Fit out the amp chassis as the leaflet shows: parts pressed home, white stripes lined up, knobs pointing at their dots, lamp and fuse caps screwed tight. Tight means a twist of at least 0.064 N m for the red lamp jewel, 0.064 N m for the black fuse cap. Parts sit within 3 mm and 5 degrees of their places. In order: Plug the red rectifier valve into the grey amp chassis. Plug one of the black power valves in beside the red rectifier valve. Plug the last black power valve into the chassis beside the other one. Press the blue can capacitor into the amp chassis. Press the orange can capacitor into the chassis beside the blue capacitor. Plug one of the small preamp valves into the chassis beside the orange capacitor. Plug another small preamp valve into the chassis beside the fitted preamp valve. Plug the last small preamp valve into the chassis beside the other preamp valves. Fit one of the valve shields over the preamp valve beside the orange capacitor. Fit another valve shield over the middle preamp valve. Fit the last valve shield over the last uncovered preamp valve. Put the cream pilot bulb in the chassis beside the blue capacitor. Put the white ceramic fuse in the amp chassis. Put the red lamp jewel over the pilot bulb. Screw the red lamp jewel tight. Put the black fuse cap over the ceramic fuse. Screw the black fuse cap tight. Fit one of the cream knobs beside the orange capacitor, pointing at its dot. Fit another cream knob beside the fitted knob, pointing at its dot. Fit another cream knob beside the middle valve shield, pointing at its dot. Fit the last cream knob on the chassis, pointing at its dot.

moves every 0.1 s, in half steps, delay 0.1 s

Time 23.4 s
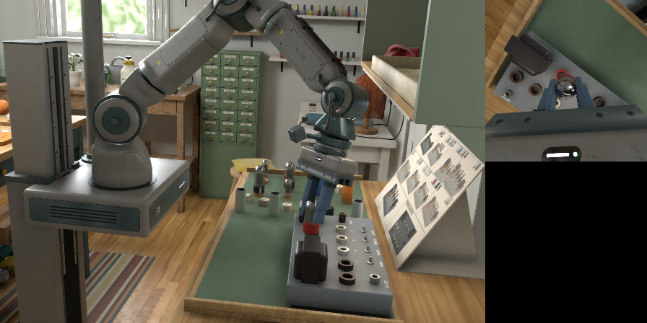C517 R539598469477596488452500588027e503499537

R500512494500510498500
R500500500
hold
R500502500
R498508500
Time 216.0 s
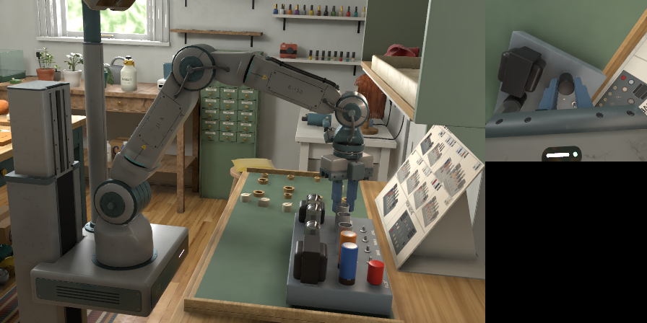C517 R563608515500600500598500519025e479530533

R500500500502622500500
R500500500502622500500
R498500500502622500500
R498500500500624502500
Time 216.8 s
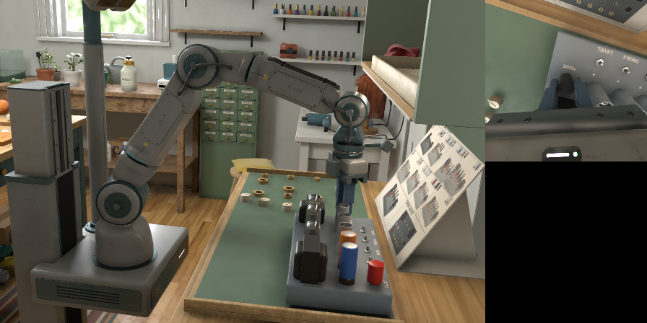C517 R563608515500600500501500400025e481531541

R498500500502622502500
R498502500502622502500
R498502502502622502500
R498502502500622500500
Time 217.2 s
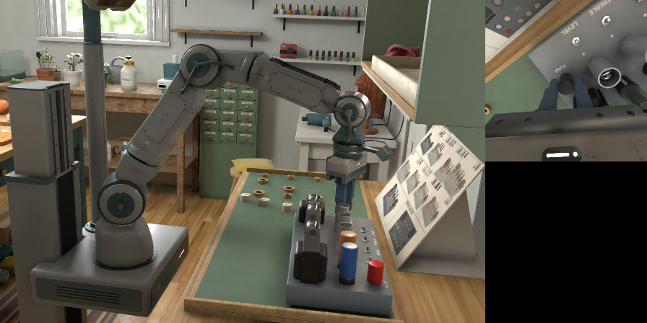C517 R563608514500600500424500435025e482532545

R498502502500622500500
R498502502502622500500e511510530
R498502502502622500500
R498502502502622500500
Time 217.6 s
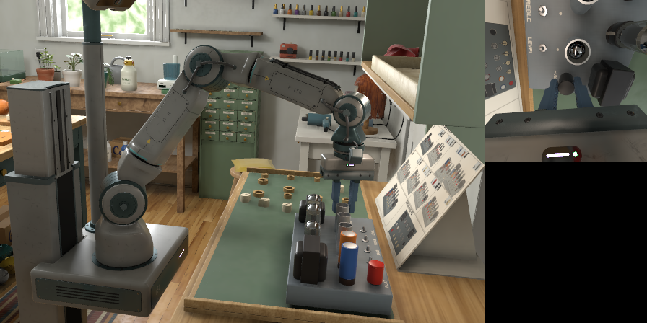C517 R563608515500600500401500516025e484534551

R500502502502622500500
R500502502502622500500
R500502500500622500500
R500502500502622502500
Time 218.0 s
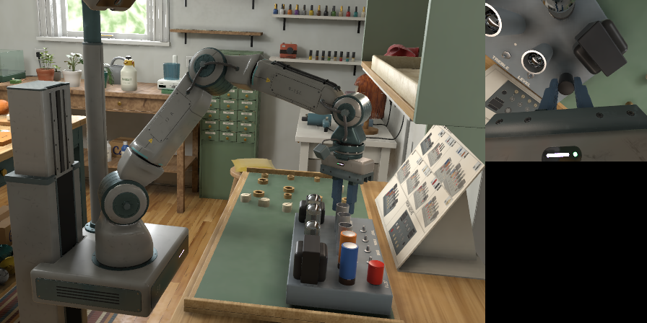C517 R563608515500600500448500586025e486536556

R500502500502622502500e519520534
R500502500500622500500
R500502500500614500500
R500502500500574500500
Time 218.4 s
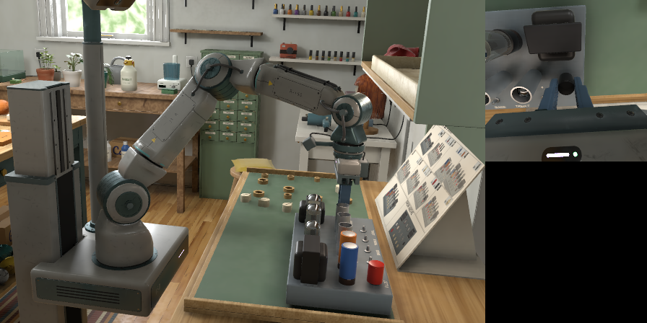C517 R563608515500600500530500595025e490540563

hold
hold
hold
R500502500500500500508
hold
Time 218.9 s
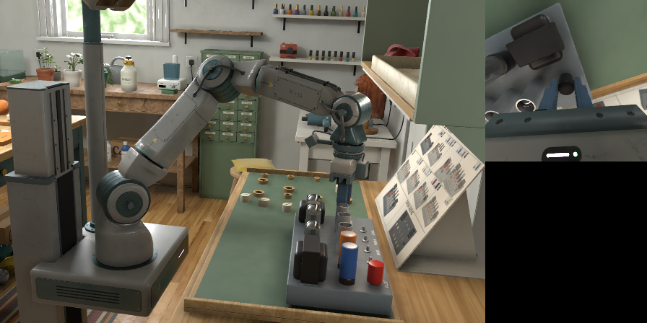C517 R563608515500600500542500591025e490540564

hold
hold
R500500500500484500500
R500500500500456500500
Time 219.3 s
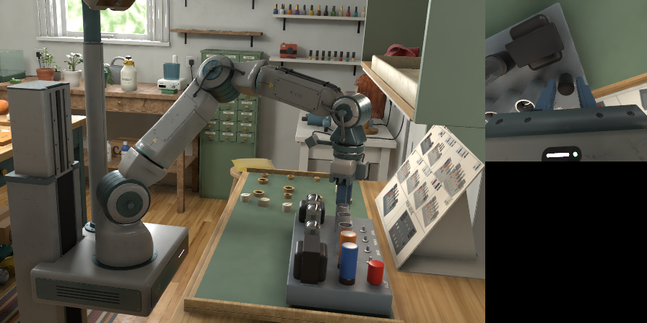C517 R563608515500600500542500591033e490540564

R500498500500424500500
R500498498500398500500
R500500498498384500500
R500500500498380500500
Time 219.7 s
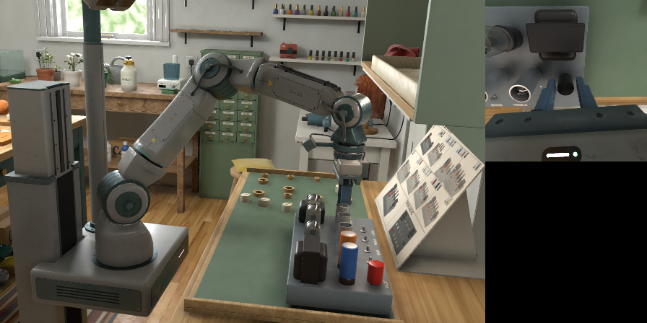C517 R563608515500600500485500599033e488537558

R500500502500380500500
R500498500500378500500e489488474
R498498498500378500500
R498500500500378500500
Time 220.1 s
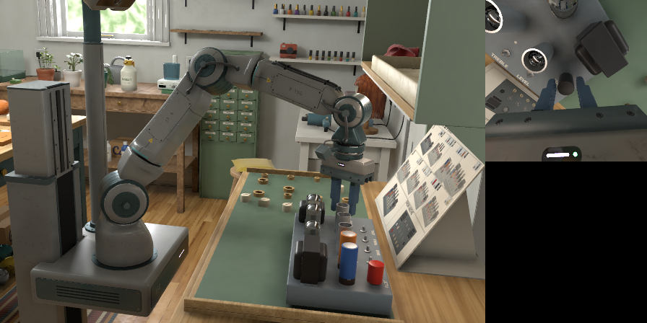C517 R563608515500600500415500553033e485534553

R500500500500378500500
R500500500500378500500
R500498500500380500500
R500500500500380500500
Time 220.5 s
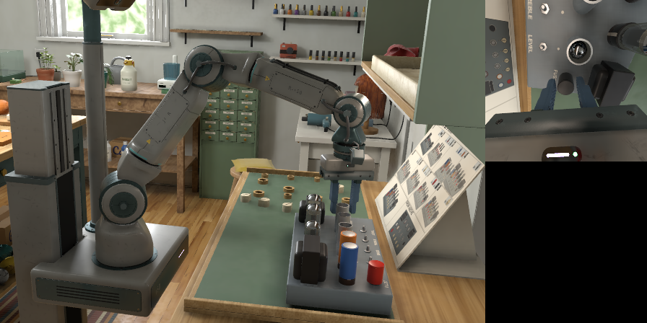C517 R563608515500600500405500469033e483532547

R500500500500404500496
R500500500500450498500
R500500500500486498496
hold
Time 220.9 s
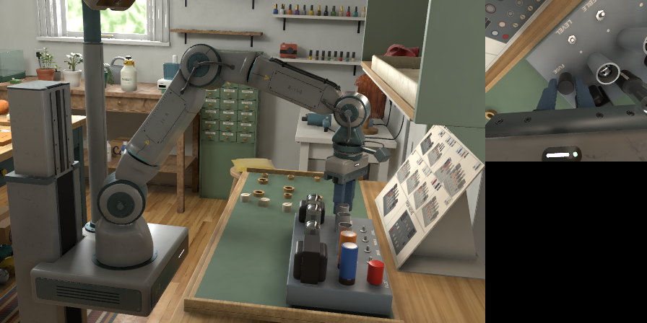C517 R563608515500600500434500424026e482531544

R500500500500500502496
hold
R500500500500516500496
R500500500500542500500
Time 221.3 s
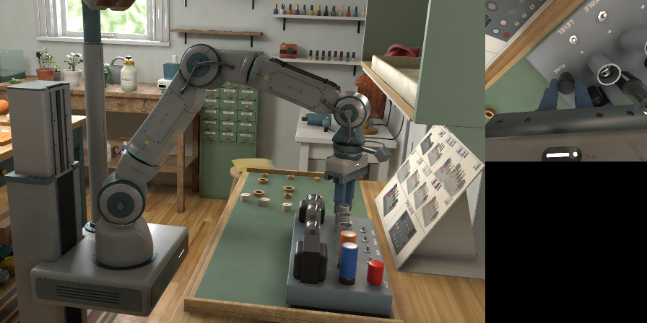C517 R563608515500600500434500425025e482532545

R500500500500572500500e506506520
R500500500500596500500
R500500500500610500500
R500500500502616500500
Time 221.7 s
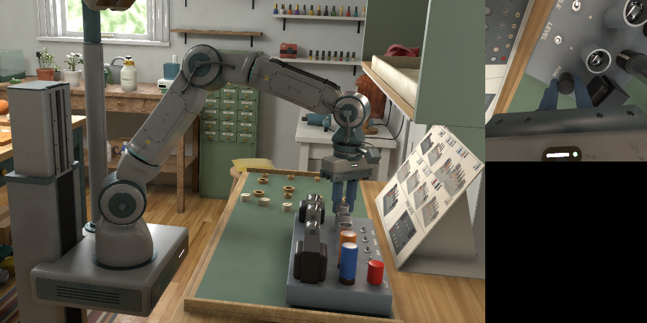C517 R563608515500600500404500471025e483533549

R500500500502618500500
R498500500500616500500
R498500498500616500500
R498500498500616500500e515514532
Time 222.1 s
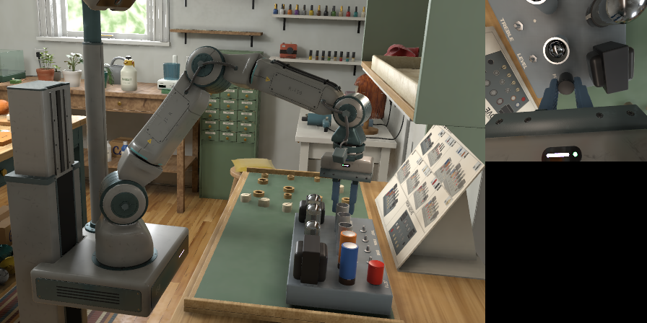C517 R563608515500600500414500551025e485535553

R498500500500616502500
R498500500502616502500
R498500500502618500500
R498502500500618500500
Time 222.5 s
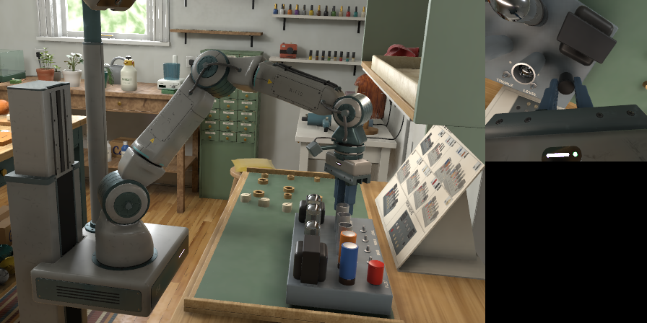C517 R563608515500600500479500598025e488538559

R500502500500600502500
R500502500500570502500
R500502500500538500500
R500502500500516500500
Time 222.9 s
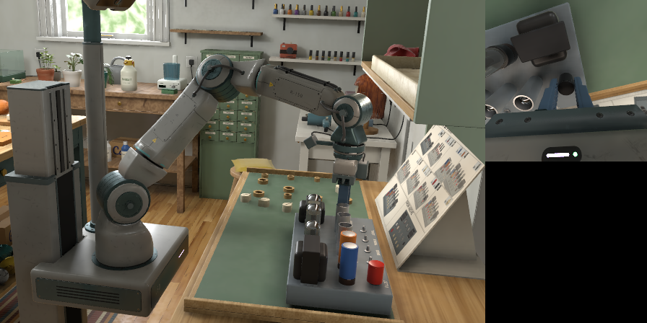C517 R563608515500600500539500592025e490540563

hold
hold
R500500500500504500504
R500500500500510500500
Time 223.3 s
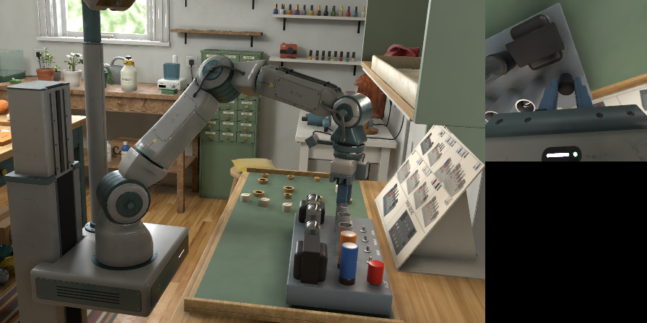C517 R563608515500600500543500590025e490541564

R500500500500512500500
R500500500500512500500
hold
R500500500500504500500
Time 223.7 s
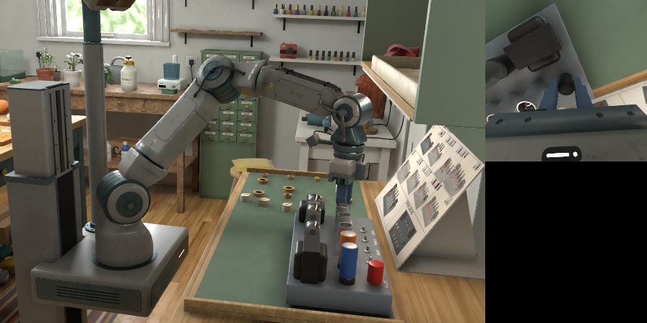C517 R563608515500600500549500587025e491541564

hold
hold
R500500500500502500510
R500500500500500500509
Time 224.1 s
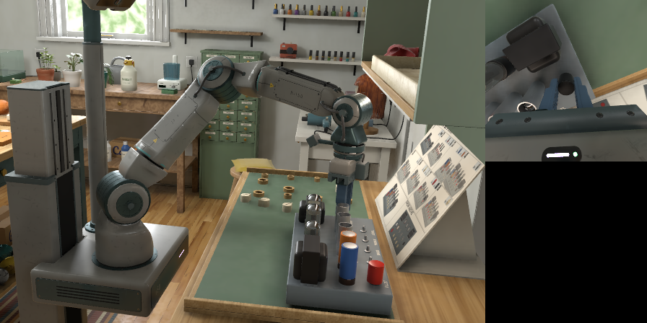C517 R563608515500600500550500587034e491541564

hold
hold
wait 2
R500500500500474500500
R500500500500444500500
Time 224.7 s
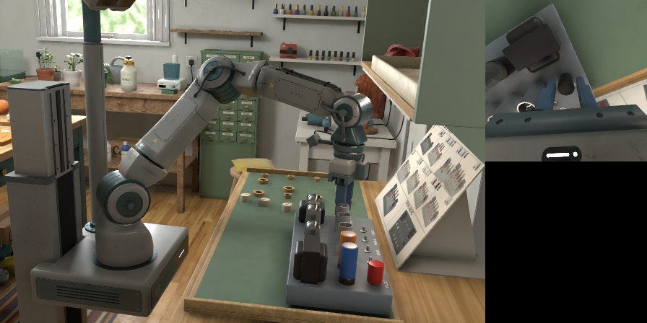C517 R563608515500600500549500587033e490541564

R500500500500416500500
R498500500500398500500e487484476
R500500498500388500500
R500500500500386500500
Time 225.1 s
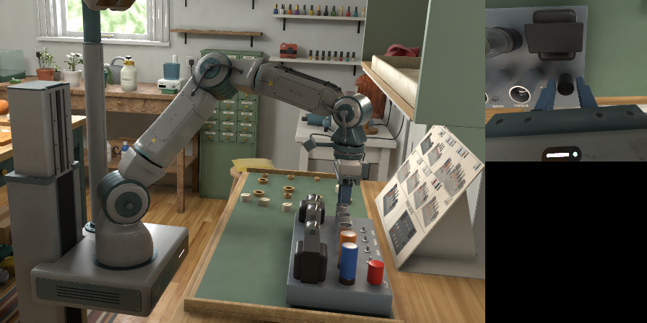C517 R563608515500600500488500599033e488537559

R500498500500386500500
R500498500500388498500
R500498500500388498500
R500500500500386500500
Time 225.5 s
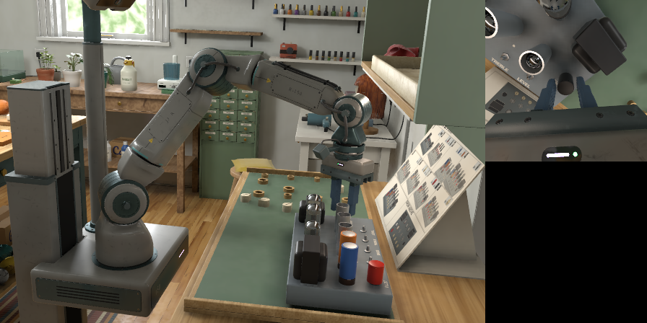C517 R563608515500600500420500560033e485534553

R500500500500386500500
R500500500500386500500
R498500500500386500500
R500500500498394500496e496496486
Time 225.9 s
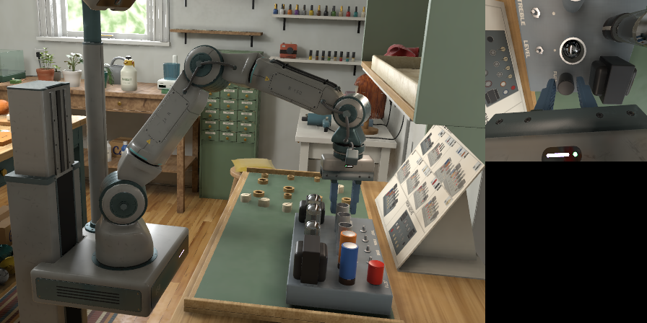C517 R563608515500600500401500483033e483532547

R500500500500432500500
R500498500500474500496
R500498498500496500500
R500500500500500500496
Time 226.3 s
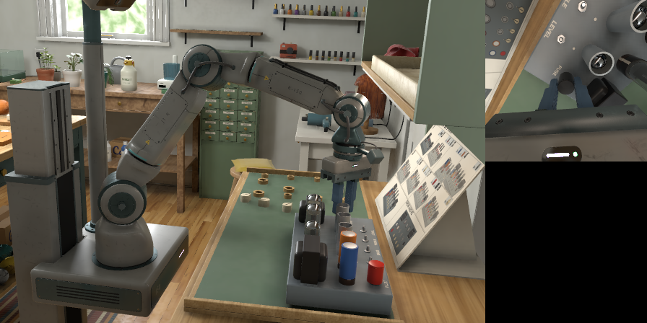C517 R563608515500600500416500445025e482532546

hold
R500500500500506500496
R500500500500530500500
R500500500500560500500
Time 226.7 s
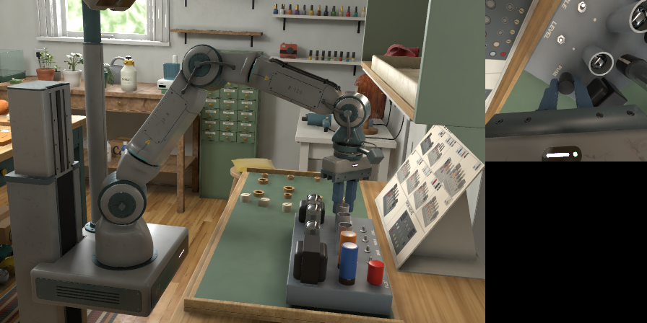C517 R563608515500600500412500452025e483532547

R500500500502592500500
R500500500502614500500
R500502500502624500500
R498502500500624500500
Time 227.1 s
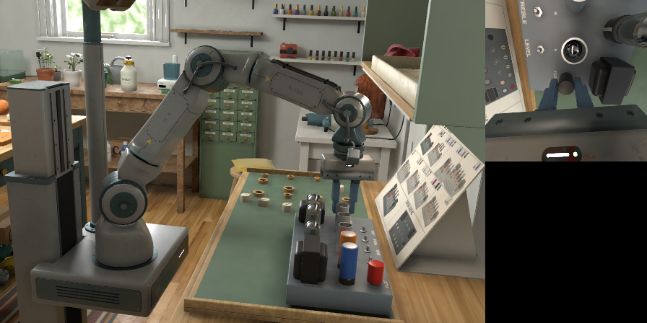C517 R563608515500600501403500523025e484534551

R498502498500624500500e513512534
R498500498500626500500
R498500500500626502500
R500502500500626500500
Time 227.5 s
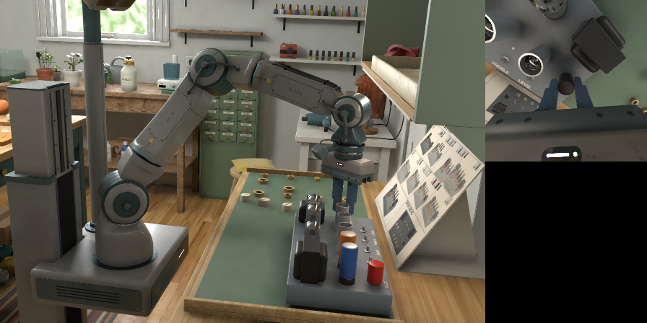C517 R563608515500600500456500590025e487536557

R500502500500624500500
R500502500500618500500
R500502500500590502500
R500502500500556500500
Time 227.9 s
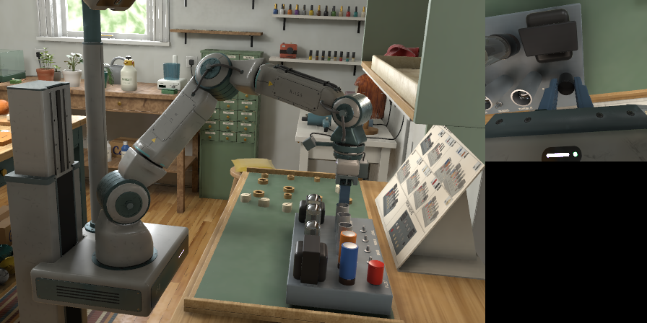C517 R563608515500600500532500595025e490540563

R500500500502526500500
hold
hold
R500500500500506500504
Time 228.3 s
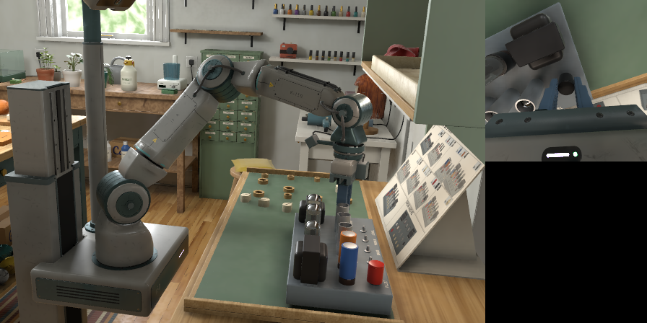C517 R563608515500600500542500591025e490540563

R500500500500510500500
R500500500500512500500
R500500500500512500500
hold
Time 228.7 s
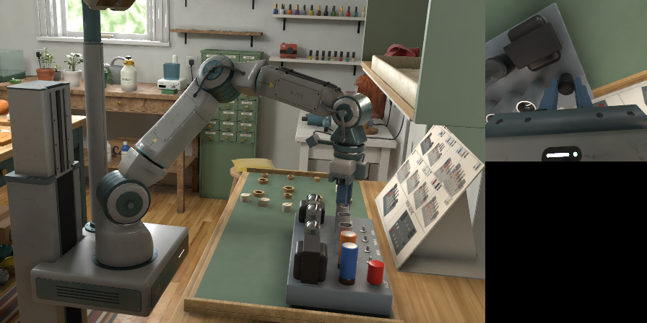C517 R563608515500600500548500587025e490541564

R500500500500504500500
hold
hold
R498500500500502500510
R500500500500502500509
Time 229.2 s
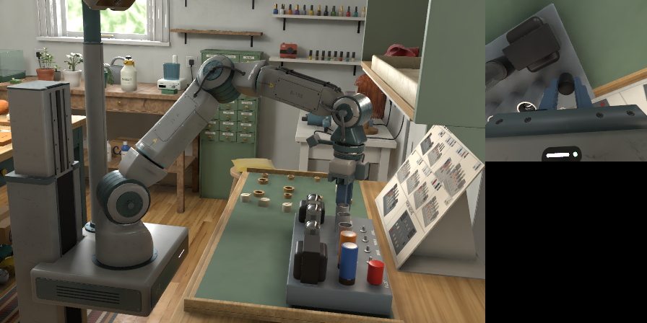C517 R563608515500600500550500587030e490541564

hold
hold
hold
hold
R494470502e500506514
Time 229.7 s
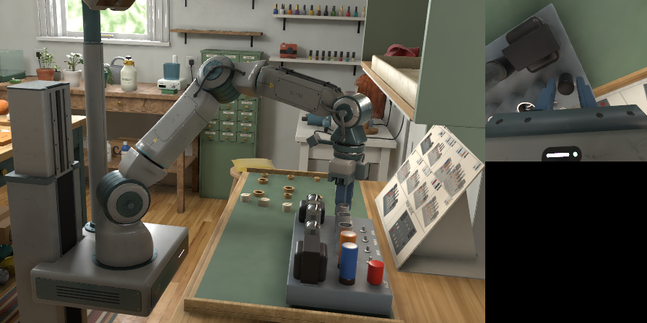C517 R563608515500600500550500586033e490541564

R484440508e492500522
R457428529e471494547
R429438550502494502500e456494573
R412456572504468510500e438488573
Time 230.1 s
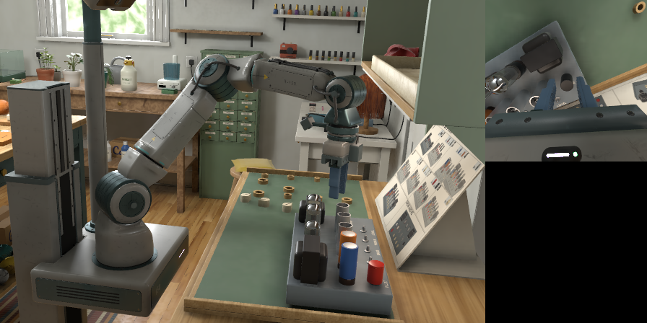C517 R555595520500600500549500587033e485540574

R410470586504440516507e423472548
R420480596504426522500
R436484605505422524500
R456508609501420524500
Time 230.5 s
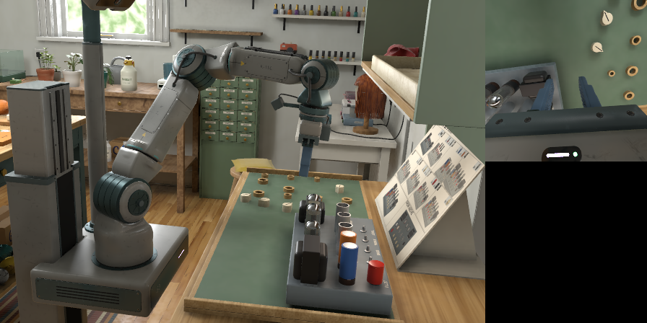C517 R539590540487599500505500600040e470535581

R468538599497420524500
R480578570494420522500
R489602538492424520500
R494600512492438516500
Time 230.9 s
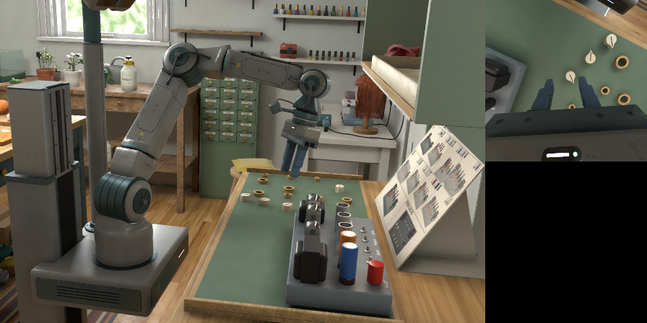C517 R535604554475596486451500587040e465536588

R498580504492456510500
R498546498496476504500
hold
R500500500
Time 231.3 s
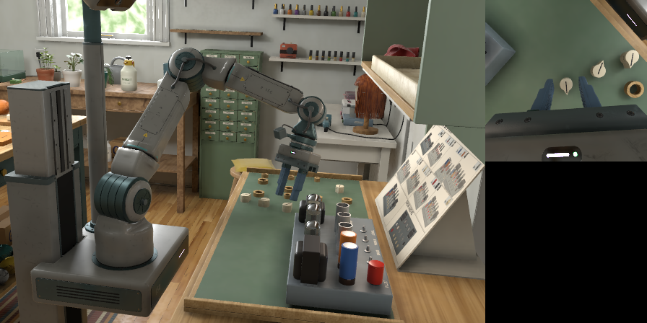C517 R534615555474594477433500575040e467538591

R502500500500500500500
hold
R500502500
R500522500
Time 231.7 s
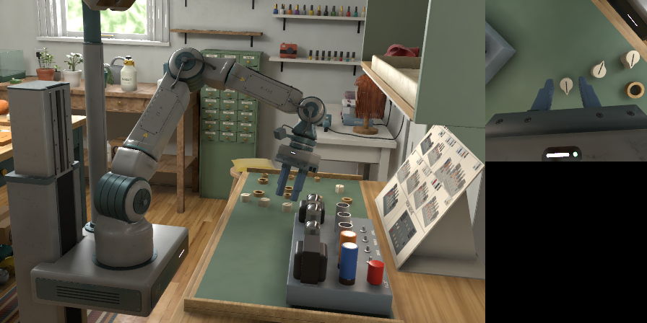C517 R534615555474594477433500574040e467538591

R500542500
R500540500
R500522500
R500508500
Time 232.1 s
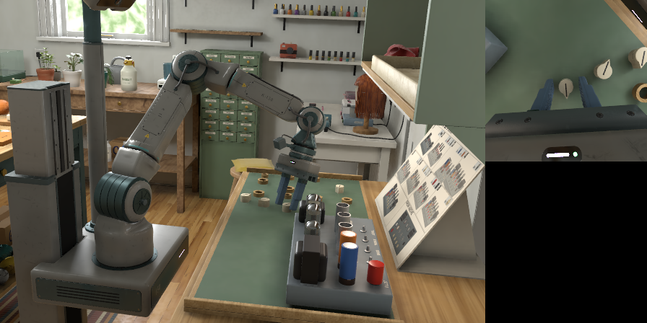C517 R534622555474594477433500575040e469540592

hold
hold
R500498500500500500460
hold
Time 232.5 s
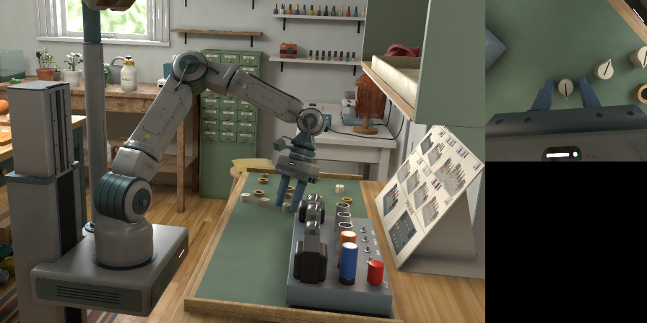C517 R534622555474594477433500575038e469541592

hold
hold
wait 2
R502468494500480500500
R506432486500456500500
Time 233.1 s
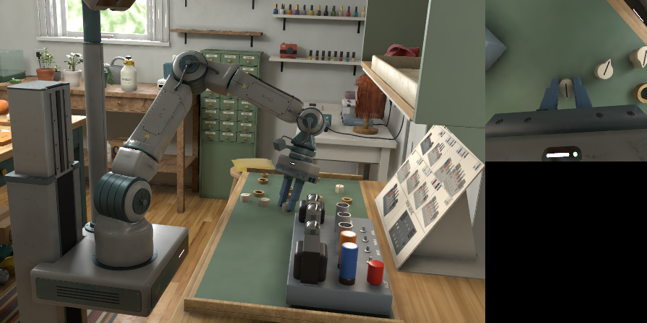C517 R535620555475594476430500571023e468539592

R513402468500432500500
R523396445500416500500
R532406421500408500500
R538424401500406498500
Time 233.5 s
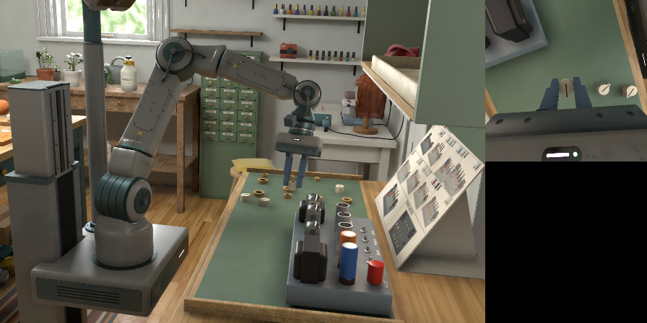C517 R539600544492594467403500523023e458528577

R546448389498408498500
R547464383498408500500
R547474381498406500500
R547480381500406498500
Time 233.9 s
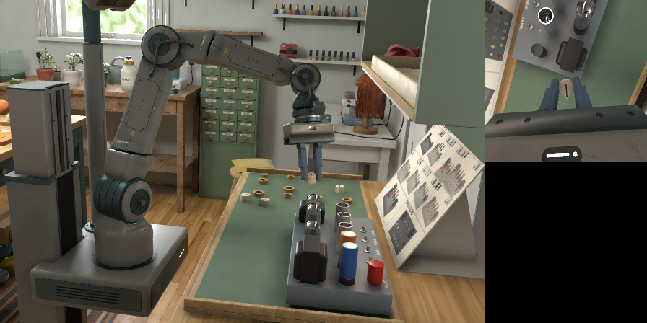C517 R548591521513594469409499458023e455522559

R543484387500410498500
R544486391498414498500
R542486393498414498500
R540488393500414498500
